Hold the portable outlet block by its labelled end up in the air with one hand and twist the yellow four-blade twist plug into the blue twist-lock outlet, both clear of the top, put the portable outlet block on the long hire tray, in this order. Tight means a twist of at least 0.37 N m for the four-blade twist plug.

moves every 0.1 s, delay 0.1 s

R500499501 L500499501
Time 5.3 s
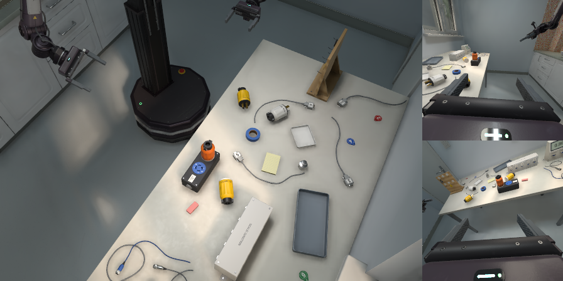C558 R391770489584550477459528413110e352669538 L528792585451507413413503550110e540729700

B501498501
L500500502 B502494503
B504487505
B506481508
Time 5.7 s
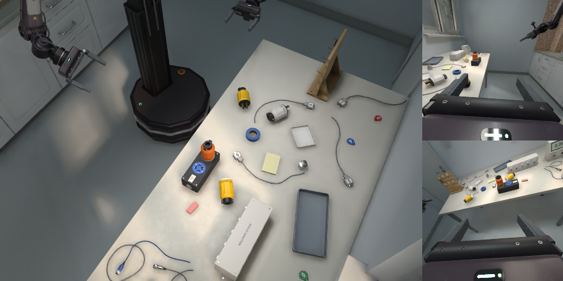C558 R391769487584550477460528413110e352669536 L528792585451507413413503549110e539729699

B508474511
B510469513
B511464515
B513459517
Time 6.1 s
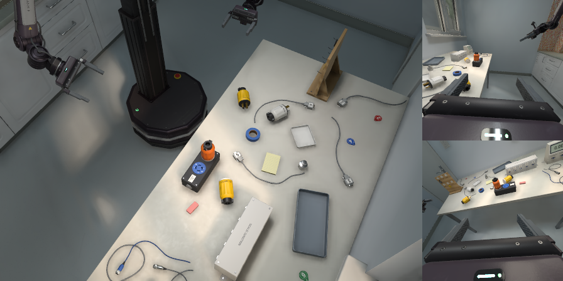C558 R391770474584550480463528412110e350669524 L524792576454507411411503546110e532729693

B515454519
B516450521
R499500500 B517447523
B518444524
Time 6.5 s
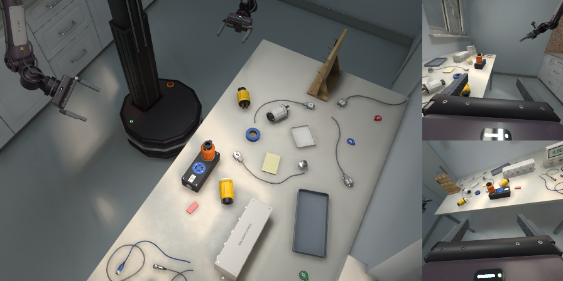C558 R392770452585550485468528409110e348669500 L519792562460507409409503541110e520729679

B519442525
B519441525
B520440525
B520439526
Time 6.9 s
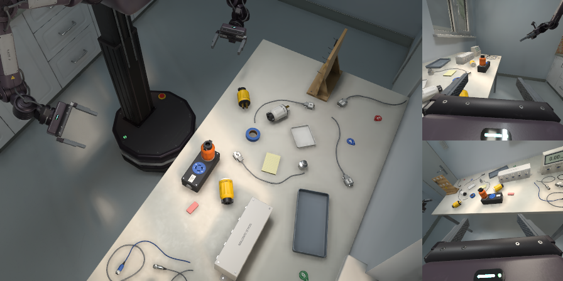C558 R395770424586550492475528407110e348668470 L513792544467507406406503533110e506729661

B520440526
B519441525
B518443524
B517446523
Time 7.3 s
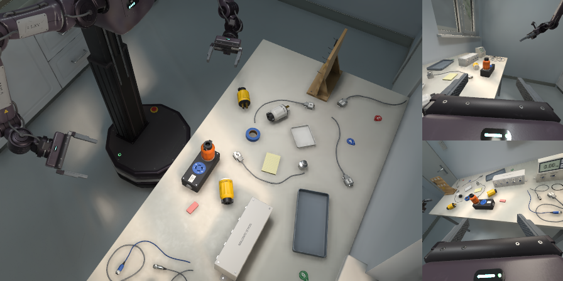C558 R400770396587550499483528406110e350668438 L509792525474507404403503526110e492729641

B517449522
B516452520
B514456519
B512461517
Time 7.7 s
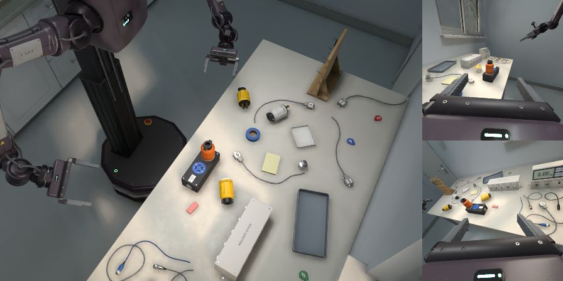C558 R406770374587550504489528405110e354668411 L506792509481507402402503520110e482729624

B511466514
B509472511
B507478509
B505484507
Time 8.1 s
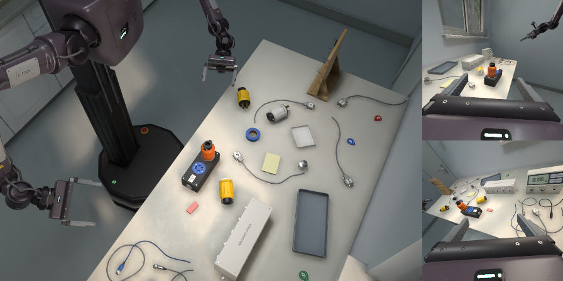C558 R411770359586550508493528404110e357668393 L505792498485507401401503515110e476729611

B503490505
hold
hold
hold
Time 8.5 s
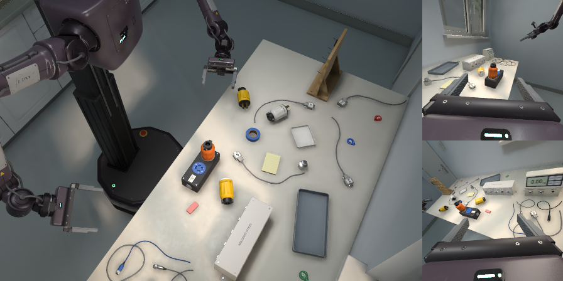C558 R413770356586550509494528404110e359668387 L505792496486507401401503514110e474729607

hold
hold
Re500501502 Le500502501
Re500501503 Le500503503
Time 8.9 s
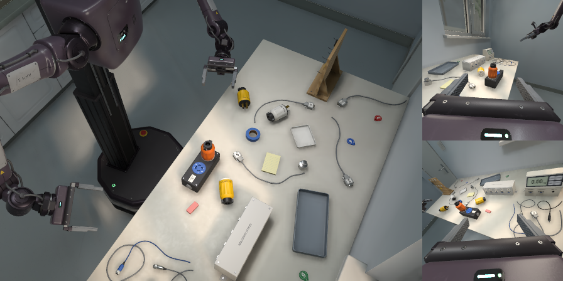C558 R413770356586550509494528404110e359668387 L505792496486507401401503514110e474729607

R499497502e500501504 Le499504504
R499497502e500501505 L499498502e499504504
Re500502505 Le499505504
Re500503506 L500498501e499506505
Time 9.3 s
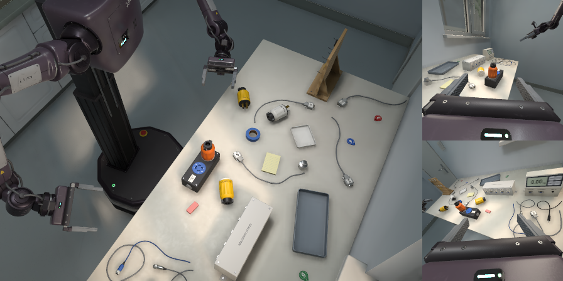C558 R413770356586550509494528404110e359669389 L505792496486507401401503514110e473730609

Re500504507 Le499507505
Re500504508 Le498508506
R500498501e500505509 Le498509506
Re500506510 Le498509506
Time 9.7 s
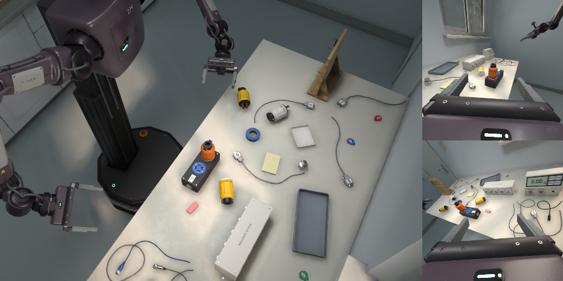C558 R413770356586550509494528404110e359671392 L505792496486507401401503514110e473733611

Re500506510 Le498509506
Re500507510 Le498509505
Re500507510 Le498510505
Re500508510 Le497510505
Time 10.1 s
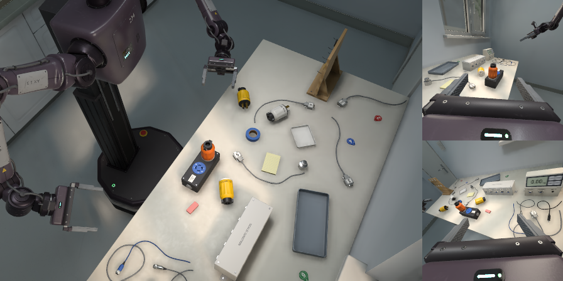C558 R413769356586550509494528404110e359673396 L505791496486507401401503514110e472737614

Re500508511 Le497510505
Re500509511 Le498510505
Re500510511 Le497510504
Re499510511 Le497510504
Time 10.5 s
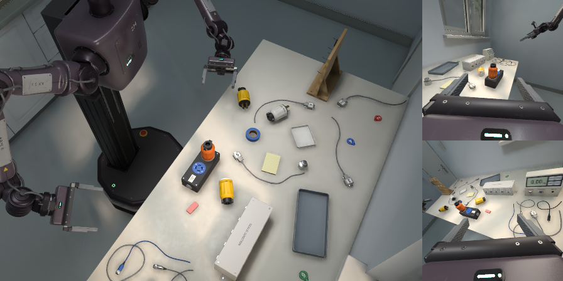C558 R413769356586550509494528404110e359677401 L505791496486507401401503514110e470742616

Re499510511 Le497510504
Re499511511 Le497510504
Re499512511 Le497511503
R499499501e499512511 Le497511503
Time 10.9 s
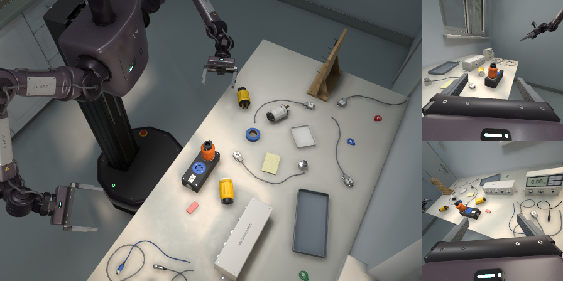C558 R413769356586550509494528404110e358682406 L505791496486507401401503514110e469746618

Re498513511 L499500501e497511503
Re498513510 Le497510503
Re499510508 L499500501e498509502
R499500501e499508505 Le498507501
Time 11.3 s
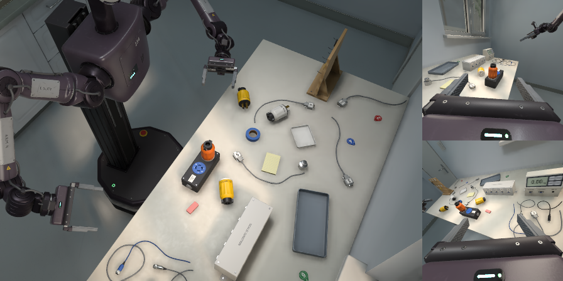C558 R413769356586550509494528404110e358687411 L505791496486507401401503514110e467750620

Re499507504 Le499505501
hold
Re500503502 Le499504500
hold
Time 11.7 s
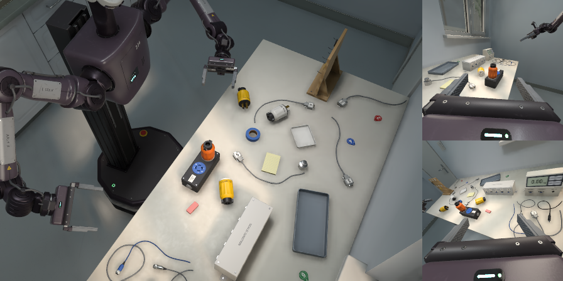C558 R413769356586550509494528404110e357690413 L505791496486507401401503514110e467752620

hold
hold
hold
hold
R500502500
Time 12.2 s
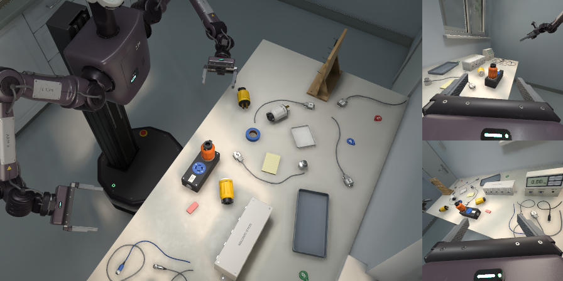C558 R413769356586550509494528404110e357690414 L505792496486507401401503514110e466753620

R502506499
R505511497500499500500e496507494
R508516496499498500500e492511492
R510522496499498500500e492514489
